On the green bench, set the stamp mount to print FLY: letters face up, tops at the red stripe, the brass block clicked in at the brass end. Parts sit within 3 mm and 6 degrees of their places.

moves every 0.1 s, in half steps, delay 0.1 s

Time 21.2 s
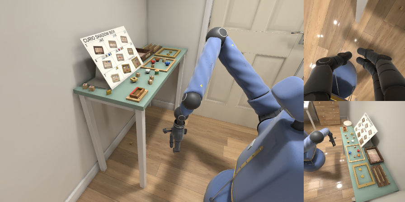C534 R536697417494600500503500600012t500482677i515517678m485516678e593555496

R488516514495532505500
R489518516495534505500e494538538
R487522517495538505500
R487524519494542503500
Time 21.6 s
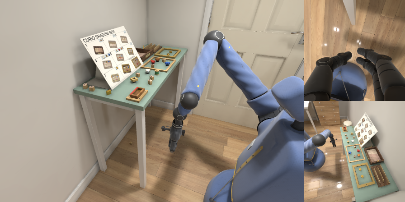C534 R533701420491600498528504596012t500482677i515517678m485516678e592562502

R485524521492544503500
R485528521493546505500
R486530523493548505500
R488532526490550504500e500554545
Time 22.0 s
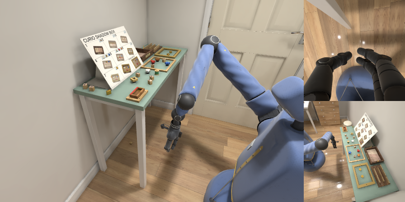C534 R530707425487599496558511581012t500482677i515517678m485516678e592570510

R489534528490552504500e500558547
R489536528490554504500e499556543
R491536530490556504500e503554540
R491538532490558504500e505556540
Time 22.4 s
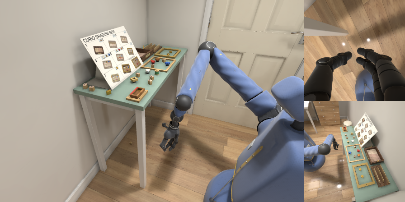C534 R527714430483598495582517555012t500482677i515517678m485516678e592579517

R494542534490558502500e505558540
R496542533490558502500e505558540
R496542535490558504500
R498544535489558504500
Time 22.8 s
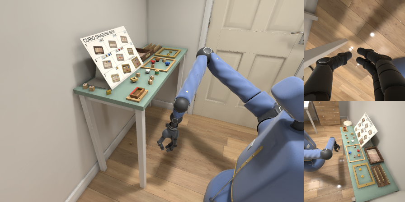C534 R526723438479598495597521513012t500482677i515517678m485516678e593591525

R500546536488560502500
R505546538490560502500
R507546537490558502500e514562534
R508546535488558502500e518566535
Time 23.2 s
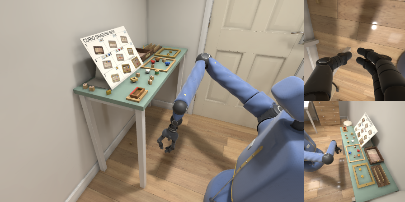C534 R526735447475597497590522462012t500482677i515517678m485516678e596606535

R508546535490556502500e518562533
R510544535490554502500
R512544536490554504500
R516544534490552504500
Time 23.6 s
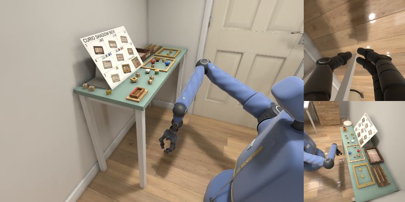C534 R527744454473596499569518430012t500482677i515517678m485516678e599616540

R516542532492550501500
R518540531492548501500
R518538531492546503500
R519536529492544503500e522550519
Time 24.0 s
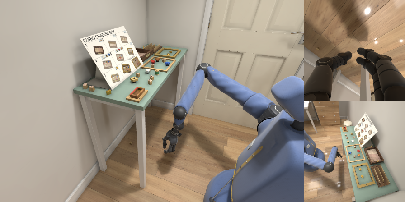C534 R531754462472596503538514408012t500482677i515517678m485516678e603625544

R519536527494540503500e522550519
R519532525494538503500
R518528523494534503500
R518526519496530503500
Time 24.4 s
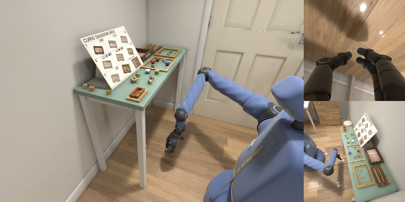C534 R535763469471595507503508400012t500482677i515517678m485516678e609636549

R515524518496528503500
R515520516496526501500
R515518516496522501500
R512514512498518502500
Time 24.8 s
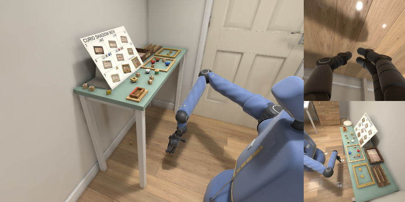C534 R538768472471595509485505401012t500482677i515517678m485516678e611640550

R510512508498514502500
R507508507498512500500
R505504505500508500500
hold
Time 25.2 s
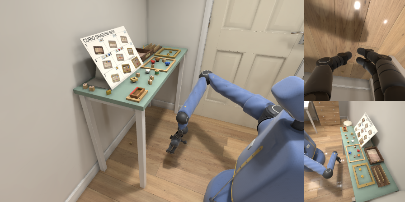C534 R540771475471595511473503404012t500482677i515517678m485516678e613643551

hold
R500498500
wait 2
R502498502
hold
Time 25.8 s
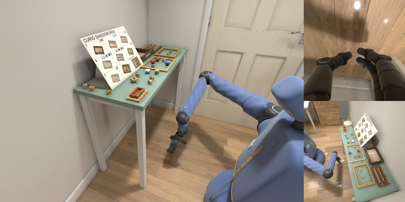C534 R541771475471595511472503404012t500482677i515517678m485516678e613643551

R500498500
hold
hold
R496498503t500495500i500505500m500505500
R489500506t500490500i500510500m500511500
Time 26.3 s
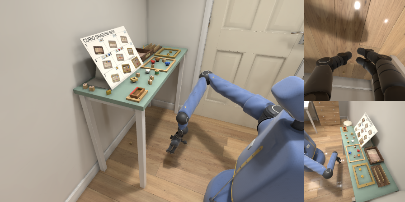C534 R540771476471595511472503404014t500481677i515518678m485517678e614643551

R471506517t500490500
R450512527500500498500
R432516538
R417520545498500498500
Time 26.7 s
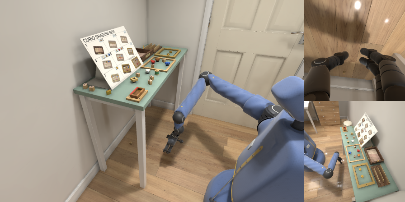C534 R530774481473596511472503404033t500471677i515527678m485527678e612645551

R409522550498500498500e474514490
R410522552500500498500
R408520553500500498500
R407522551e462518478
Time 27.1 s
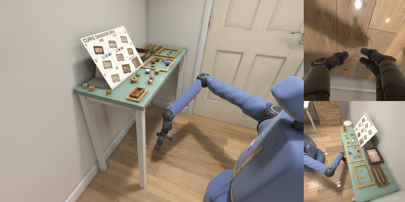C534 R510780493475596509472502404033t500471677i515527678m485527678e606649547

R407522551500500500500e457518473
R407522551500500498500e454522471
R410524552e452522468
R409522550500502500500e447522463
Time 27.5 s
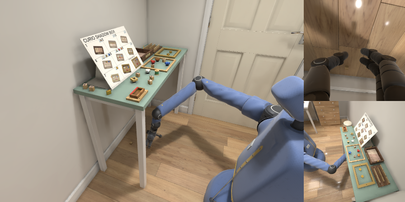C534 R490786504478597508472502404033t500471677i515527678m485527678e595652541

R407518551500502500500e444522457
R410522552500500498500
R410522552
R413522548502500500500
